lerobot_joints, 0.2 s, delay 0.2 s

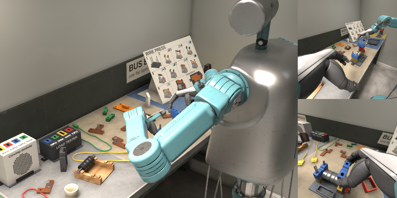R joints 16 40 -34 118 33 -56 58, 435 -130 132, 0 52 -85, 100 -2 -1, 54, tips 16 11 124, 23 80 125, 7 80 125. L joints 19 68 -37 127 84 -43 19, 330 165 191, -29 -49 -82, -86 51 0, 72, tips 15 -3 124, 24 -90 125, 7 -90 125. Torso joints 431. Base. Camera -460 1243 1002, 55 -71 -44, -79 -61 1
{"right_j1.pos": 16.5, "right_j2.pos": 40.0, "right_j3.pos": -34.0, "right_j4.pos": 118.1, "right_j5.pos": 32.7, "right_j6.pos": -56.4, "right_j7.pos": 58.1, "right_grip.pos": 56, "right_thumb_x.pos": 15.8, "right_thumb_y.pos": 10.9, "right_thumb_z.pos": 124.5, "right_index_x.pos": 23.5, "right_index_y.pos": 80.0, "right_index_z.pos": 125.5, "right_middle_x.pos": 6.9, "right_middle_y.pos": 80.2, "right_middle_z.pos": 124.9, "left_j1.pos": 19.4, "left_j2.pos": 68.2, "left_j3.pos": -37.2, "left_j4.pos": 127.2, "left_j5.pos": 83.9, "left_j6.pos": -42.9, "left_j7.pos": 19.3, "left_grip.pos": 75, "left_thumb_x.pos": 15.1, "left_thumb_y.pos": -2.9, "left_thumb_z.pos": 124.4, "left_index_x.pos": 24.3, "left_index_y.pos": -90.2, "left_index_z.pos": 125.5, "left_middle_x.pos": 6.8, "left_middle_y.pos": -90.4, "left_middle_z.pos": 125.1, "t1.pos": 430.9, "forward.pos": 0.0, "left.pos": 0.0, "turn_left.pos": 0.0}

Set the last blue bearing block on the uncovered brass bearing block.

{"right_j1.pos": 15.7, "right_j2.pos": 39.5, "right_j3.pos": -34.1, "right_j4.pos": 117.4, "right_j5.pos": 31.7, "right_j6.pos": -55.6, "right_j7.pos": 58.2, "right_grip.pos": 41, "right_thumb_x.pos": 18.2, "right_thumb_y.pos": 39.0, "right_thumb_z.pos": 119.4, "right_index_x.pos": 22.7, "right_index_y.pos": 65.7, "right_index_z.pos": 123.6, "right_middle_x.pos": 6.8, "right_middle_y.pos": 67.6, "right_middle_z.pos": 122.2, "left_j1.pos": 19.4, "left_j2.pos": 68.2, "left_j3.pos": -37.2, "left_j4.pos": 127.2, "left_j5.pos": 83.9, "left_j6.pos": -42.9, "left_j7.pos": 19.3, "left_grip.pos": 76, "left_thumb_x.pos": 15.1, "left_thumb_y.pos": -2.6, "left_thumb_z.pos": 124.4, "left_index_x.pos": 24.3, "left_index_y.pos": -90.4, "left_index_z.pos": 125.4, "left_middle_x.pos": 6.7, "left_middle_y.pos": -90.5, "left_middle_z.pos": 125.2, "t1.pos": 430.9, "forward.pos": 0.2, "left.pos": 0.0, "turn_left.pos": 0.0}
